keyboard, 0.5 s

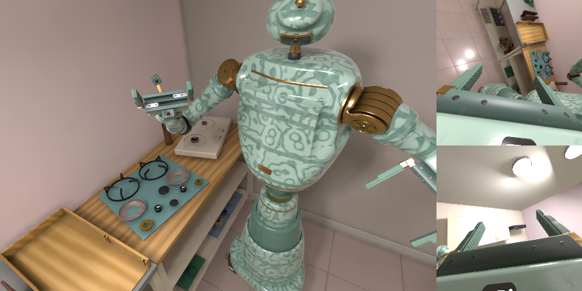R -136 187 483, 17 -64 -75, -97 0 -23, 110. L 323 379 280, -74 67 -1, -39 -41 82, 110. Base. Camera 842, -3 58 81, 100 6 0

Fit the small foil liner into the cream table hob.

R> a124 f65 w38 k3 e33 l29
